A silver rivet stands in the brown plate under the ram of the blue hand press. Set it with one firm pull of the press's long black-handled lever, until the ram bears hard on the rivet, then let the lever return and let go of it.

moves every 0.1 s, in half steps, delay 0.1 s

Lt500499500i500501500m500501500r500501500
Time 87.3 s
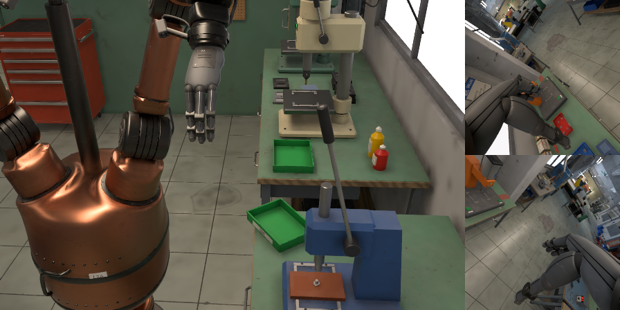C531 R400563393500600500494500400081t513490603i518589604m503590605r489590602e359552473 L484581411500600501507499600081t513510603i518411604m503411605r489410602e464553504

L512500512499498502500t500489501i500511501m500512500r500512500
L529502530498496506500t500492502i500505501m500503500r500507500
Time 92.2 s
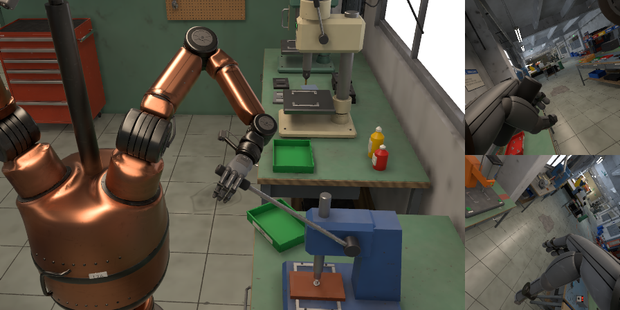C531 R400563393500600500494500400081t513490603i518589604m503590605r489590602e359552473 L483662470445574462504548588020t513477604i518445605m504445605r490444602e472597557

L458572506499518497500
L470560505502514496500
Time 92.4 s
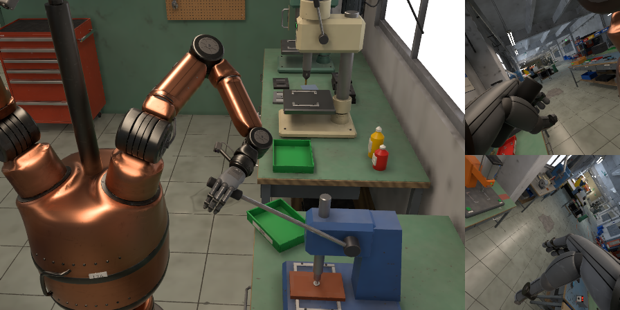C531 R400563393500600500494500400081t513490603i518589604m503590605r489590602e359552473 L478670470443574465511549586020t513477604i518445605m504444605r490444602e475603558

L480544502502510496500
L487528501501506498500
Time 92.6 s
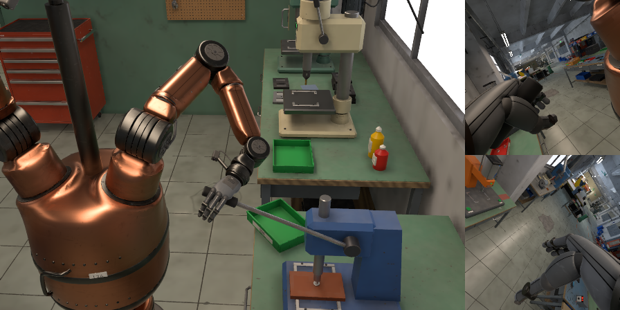C531 R400563393500600500494500400081t513490603i518589604m503590605r489590602e359552473 L475676471442575468516548586020t513477604i518445605m504444605r490444602e478608558

L493518501
L496512500
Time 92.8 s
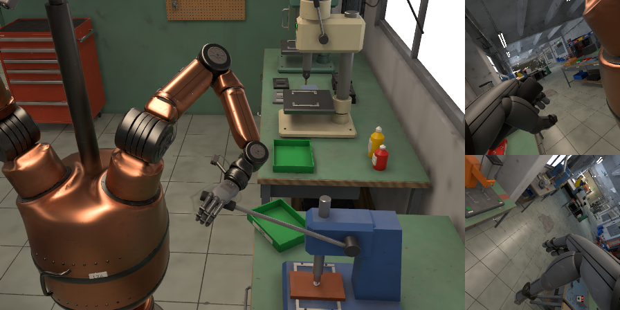C531 R400563393500600500494500400081t513490603i518589604m503590605r489590602e359552473 L474679471442576469518548586020t513477604i518445605m504444605r490444602e480610558

L496512500
L496514500
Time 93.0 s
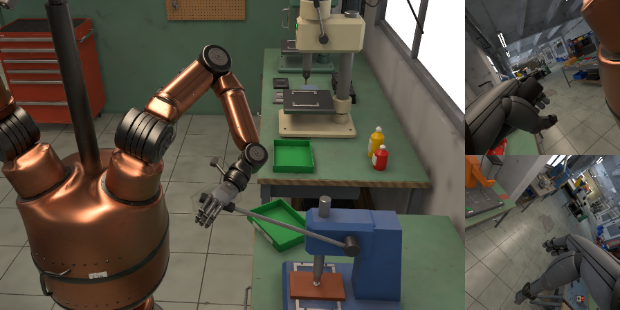C531 R400563393500600500494500400081t513490603i518589604m503590605r489590602e359552473 L473680471442576469518548586020t513477604i518445605m504444605r490444602e480611558

L496514500
L495516502
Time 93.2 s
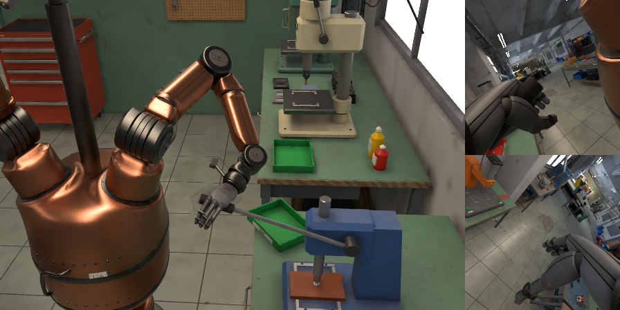C531 R400563393500600500494500400081t513490603i518589604m503590605r489590602e359552473 L473681471443576469518548586020t513477604i518445605m504444605r490444602e480612558

L493518501
L493520501
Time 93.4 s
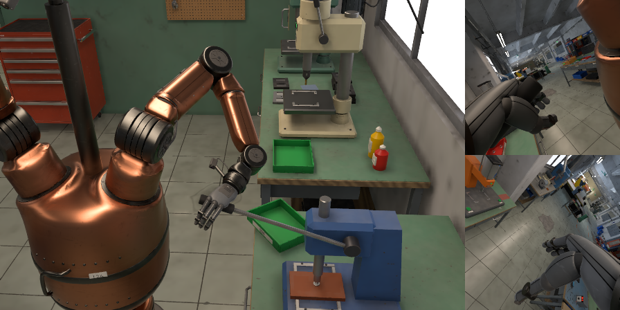C531 R400563393500600500494500400081t513490603i518589604m503590605r489590602e359552473 L473682471443576470519548586020t513477604i518445605m504444605r490444602e480612558

L491520501501500503500
L491522501501500503500
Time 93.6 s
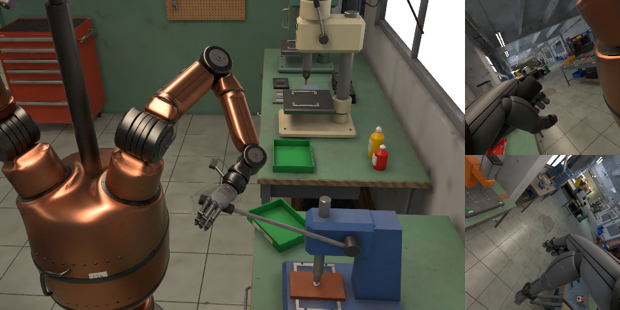C531 R400563393500600500494500400081t513490603i518589604m503590605r489590602e359552473 L473682471444577470519547586020t513477604i518445605m504444605r490444602e481612558

L489522500499500502500
L489522500500500500500
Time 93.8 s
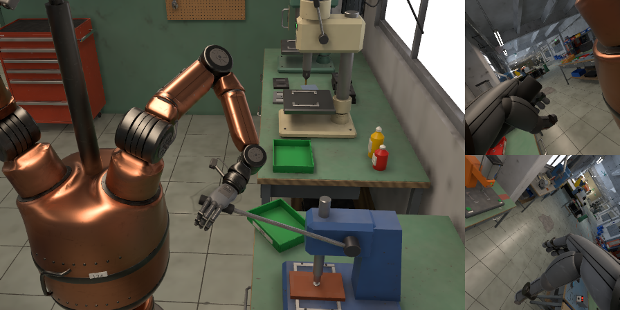C531 R400563393500600500494500400081t513490603i518589604m503590605r489590602e359552473 L473682471445578471520546586020t513477604i518445605m504444605r490444602e481611558

L489522500502500501500
L487522499
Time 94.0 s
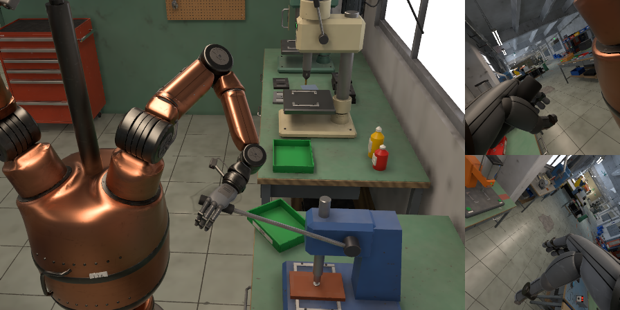C531 R400563394500600500494500400081t513490603i518589604m503590605r489590602e359552473 L473683472446579472521545587020t513477604i518445605m504444605r490444602e481610558

L487522499499500502500
hold
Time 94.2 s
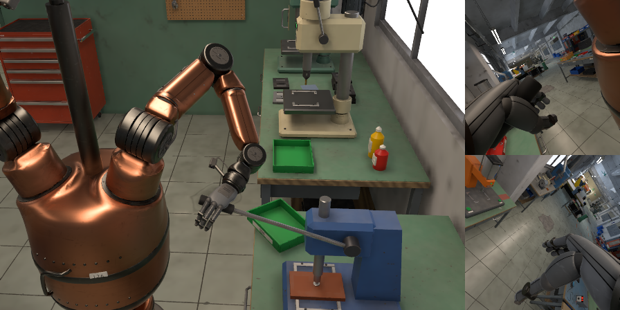C531 R400563394500600500494500400081t513490603i518589604m503590605r489590602e359552473 L473683472446580473521544587020t513477604i518445605m504444605r490444602e481609557

hold
hold
L486522498
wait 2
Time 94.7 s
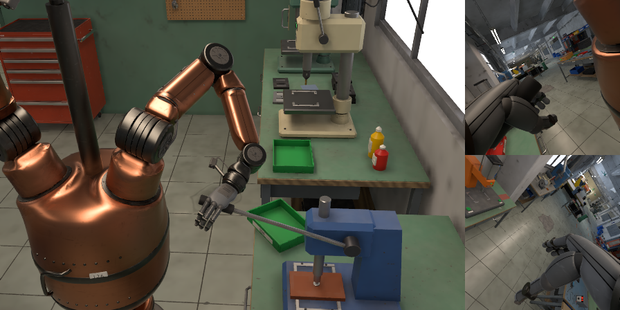C531 R400563394500600500494500400081t513490603i518589604m503590605r489590602e359552473 L473683472446580473522544587020t513477604i518445605m504444605r490444602e481609557

L493502497499498508500t500513500i500487500m500487500r500491500
L500478496499498513500t500522500i500478500m500480500r500482501
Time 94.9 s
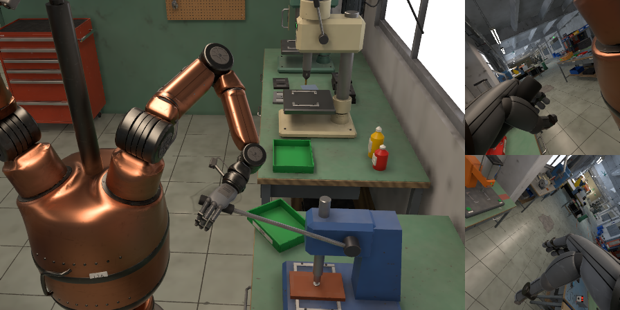C531 R400563394500600500494500400081t513490603i518589604m503590605r489590602e359552473 L473682472446580473521544587021t513477604i518445605m504444605r490444602e481609557

L516446494497490512500
L533416494497484507500t500513500m500488500r500488500
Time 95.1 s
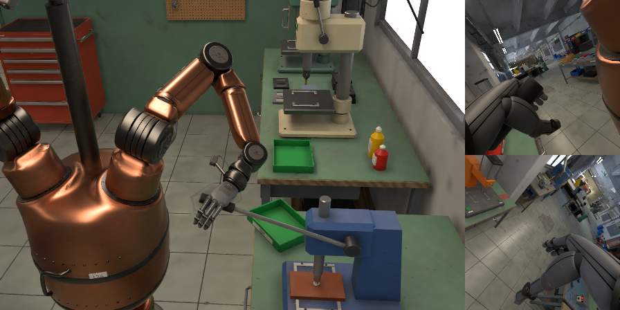C531 R400563393500600500494500400081t513490603i518589604m503590605r489590602e359552473 L474679471443577473518544588048t513491604i518430606m504430605r490433603e481608557

R499498502 L545408495498480504500r500492499
L552408496498480504500
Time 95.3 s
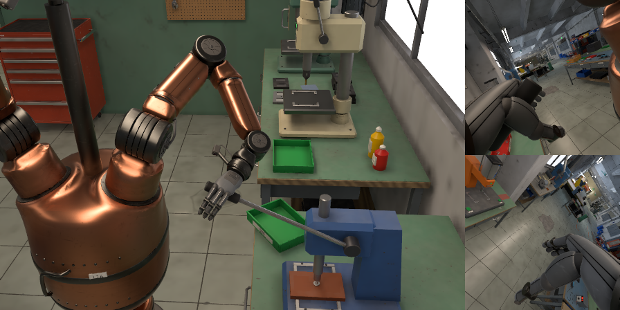C531 R400563393500600500494500400081t513490603i518589604m503590605r489590602e359552472 L478669470443576469512545589062t513498604i518423605m504424605r490426603e477604558

L559410495500478504500
L561414494502478505500e476450485
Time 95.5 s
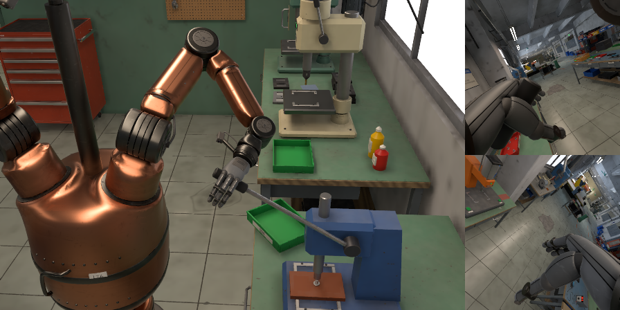C531 R400563393500600500494500400081t513490603i518589604m503590605r489590602e359552473 L484660470445576465504545589064t513499604i518423605m503423605r490423602e473598557

L568418494503478503500e483450480
L570424495505478504500
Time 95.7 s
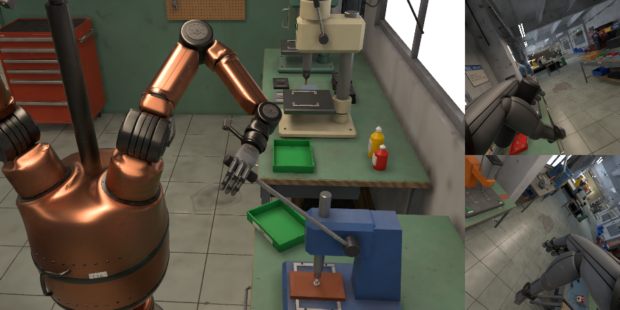C531 R400563393500600500494500400081t513490603i518589604m503590605r489590602e359552473 L491651469447575461496543590064t513499604i518423605m503422605r490422602e470592556

L574428495507478505500
R500500500 L579432494507478505500
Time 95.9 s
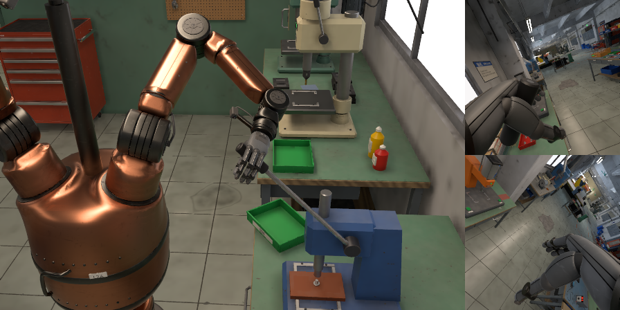C531 R400563393500600500494500400081t513490603i518589604m503590605r489590602e359552473 L499643468449576459488541590064t513499604i518423605m503422605r490422602e469587553

L583436494507476503500
L587442494509478504500
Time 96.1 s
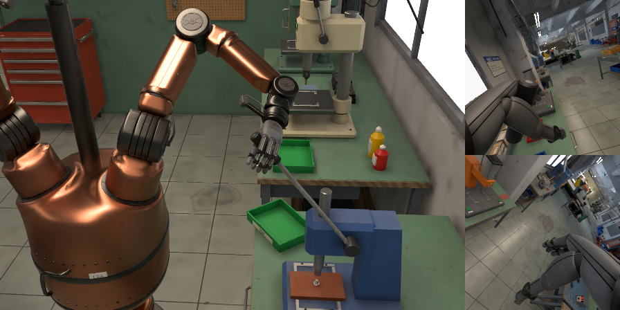C531 R400563393500600500494500400081t513490603i518589604m503590605r489590602e359552473 L508636468451576457480538590064t513499604i518423605m503422605r490422602e470584550

L589448495511478505500
L589452495513478505500
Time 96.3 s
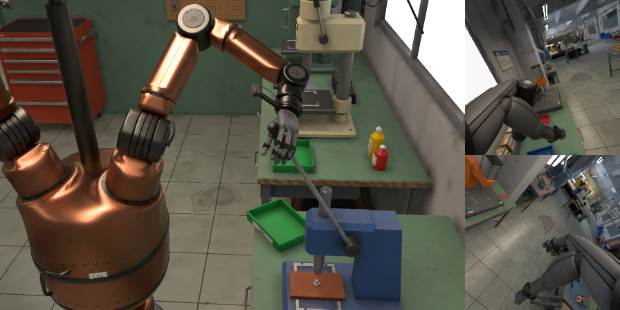C531 R400563393500600500494500400081t513490603i518589604m503590605r489590602e359552472 L518630467453577457472534590064t513499604i518423605m503422605r490422602e472580546

L580462497511482505500
L569472497509486504500
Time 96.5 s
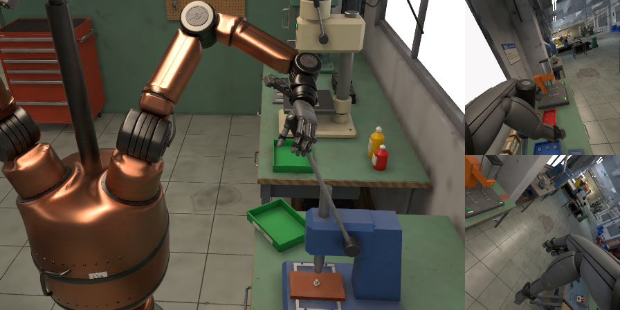C531 R400563393500600500494500400081t513490603i518589604m503590605r489590602e359552472 L528625467455578457464528589064t513499604i518423605m503422605r490422602e475577541

L554480497510488502500
L539486499508490501500
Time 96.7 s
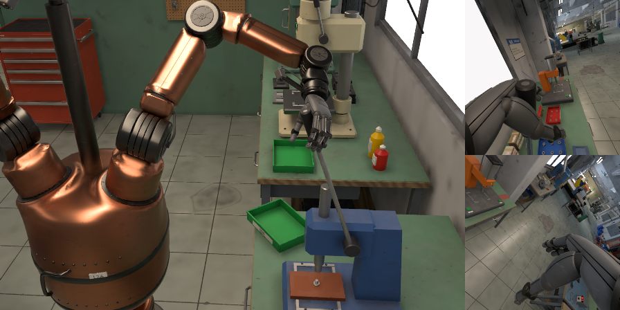C531 R400563393500600500494500400081t513490603i518589604m503590605r489590602e359552472 L535623467456579458460525588064t513499604i518423605m503422605r490422602e479576537

L526486500
L520482498
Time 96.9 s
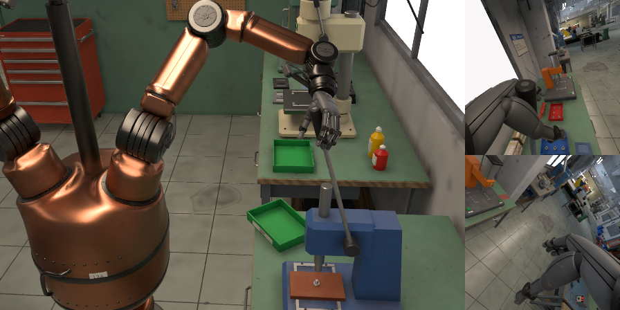C531 R400563393500600500494500400081t513490603i518589604m503590605r489590602e359552472 L539621467456580458457522587064t513499604i518423605m503422605r490422602e481575534

L518468499
L514452502
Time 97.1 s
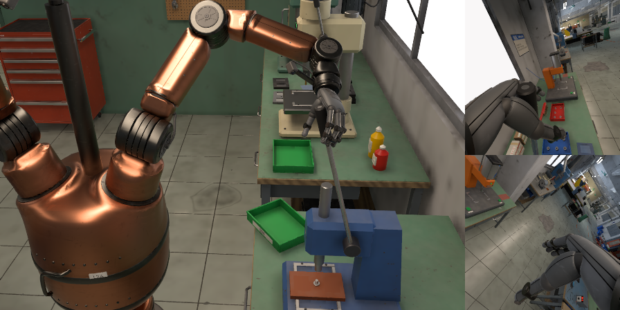C531 R400563393500600500494500400081t513490603i518589604m503590605r489590602e359552472 L541619466457580459457522587064t513499604i518423605m503422605r490422602e482575533

L506432502502504494500e493476475
L494416504506508492500
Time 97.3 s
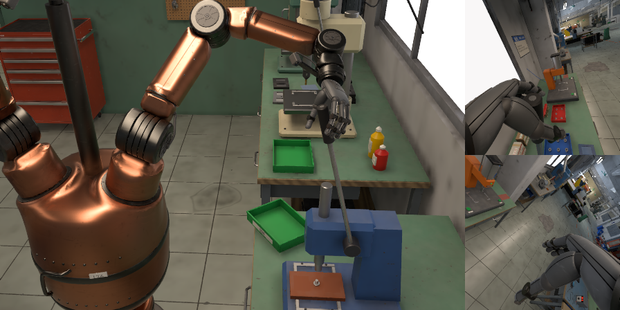C531 R400563393500600500494500400081t513490603i518589604m503590605r489590602e359552472 L543613467457580459457522588064t513499604i518423605m503422605r490422602e483574532

L484408506509512484500
L481410509510516481500
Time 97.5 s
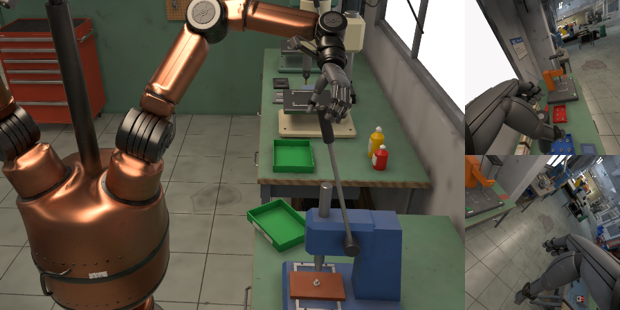C531 R400563393500600500494500400081t513490603i518589604m503590605r489590602e359552473 L542603467459583463461521590064t513499604i518423605m503422605r490422602e481570528

L477408512513518479500
L477412514513516479500
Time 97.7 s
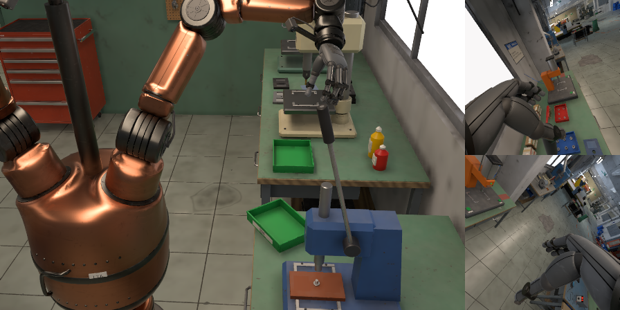C531 R400563393500600500494500400081t513490603i518589604m503590605r489590602e359552473 L540594469464588469469520593064t513499604i518423605m503422605r490422602e479567526

L479428515511514485500
L482446512507510488500
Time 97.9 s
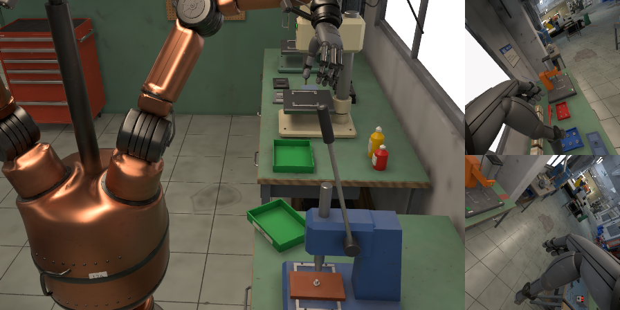C531 R400563393500600500494500400081t513490603i518589604m503590605r489590602e359552473 L538585470469592475475517595064t513499604i518423605m503422605r490422602e477565523

L491468507503506493500
hold
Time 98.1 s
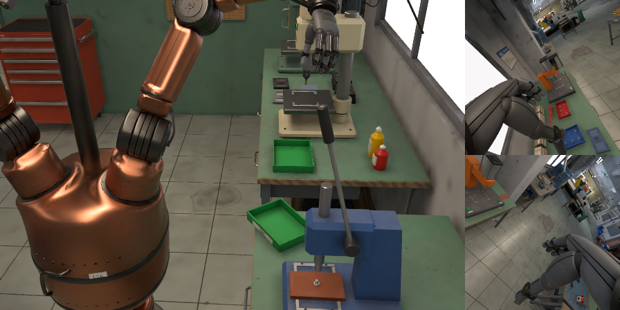C531 R400563393500600500494500400081t513490603i518589604m503590605r489590602e359552473 L536579472472594478479516596064t513499604i518423605m503422605r490422602e476564521

hold
hold
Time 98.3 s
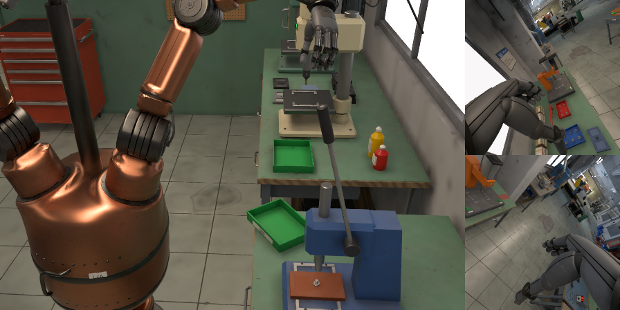C531 R400563393500600500494500400081t513490603i518589604m503590605r489590602e359552473 L536579472472594479480516597064t513499604i518423605m503422605r490422602e477563521

hold
hold
hold
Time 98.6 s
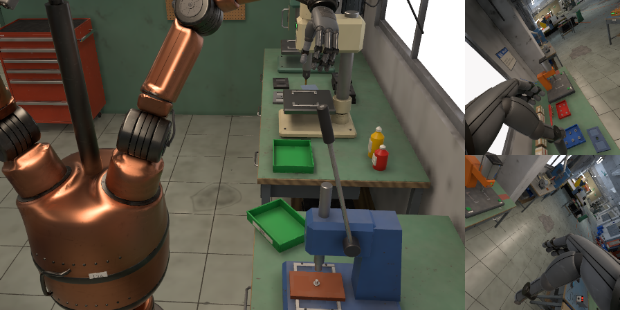C531 R400563393500600500494500400081t513490603i518589604m503590605r489590602e359552473 L536579472472594479480516597064t513499604i518423605m503422605r490422602e477563521

L499500502
hold
hold
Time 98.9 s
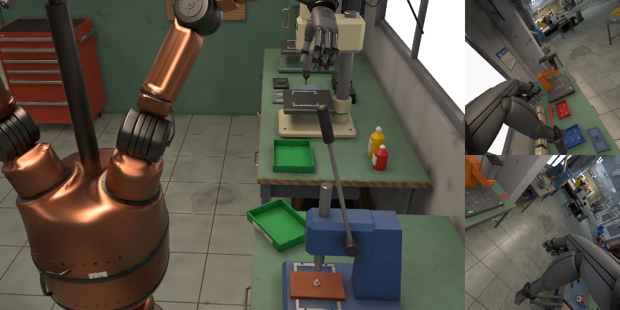C531 R400563393500600500494500400081t513490603i518589604m503590605r489590602e359552473 L536579472472594479480516597064t513499604i518423605m503422605r490422602e477563521

hold
hold
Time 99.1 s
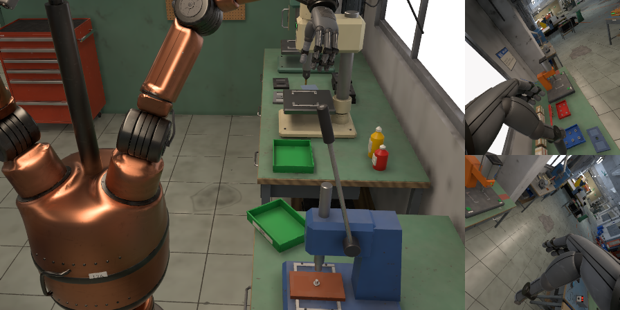C531 R400563393500600500494500400081t513490603i518589604m503590605r489590602e359552473 L536579472472594479480516597064t513499604i518423605m503422605r490422602e477563521

hold
hold
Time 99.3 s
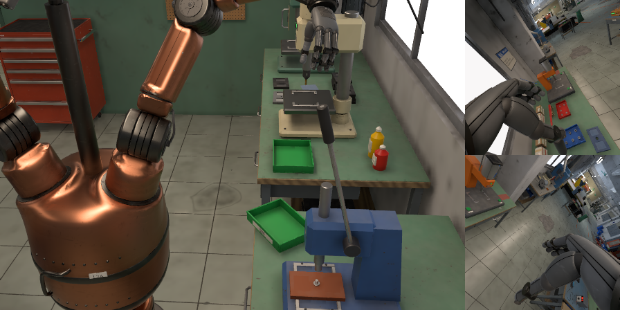C531 R400563393500600500494500400081t513490603i518589604m503590605r489590602e359552473 L536579472472594479480516597064t513499604i518423605m503422605r490422602e477563521

hold
hold
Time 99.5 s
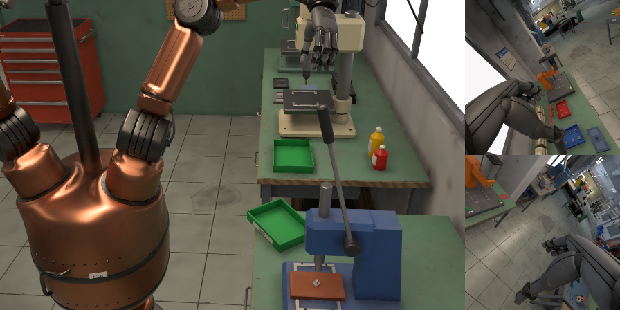C531 R400563393500600500494500400081t513490603i518589604m503590605r489590602e359552473 L536579472472594479480516597064t513499604i518423605m503422605r490422602e477563521

hold
hold
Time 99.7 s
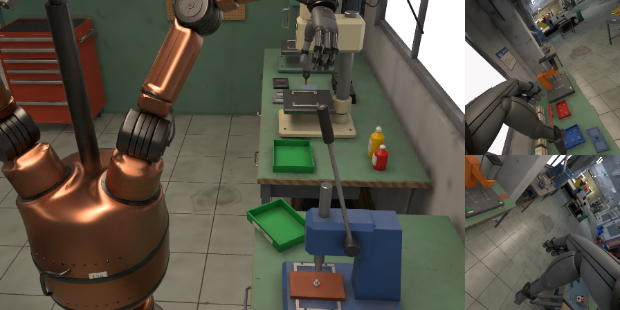C531 R400563393500600500494500400081t513490603i518589604m503590605r489590602e359552473 L536579472472594479480516597064t513499604i518423605m503422605r490422602e477563521

done
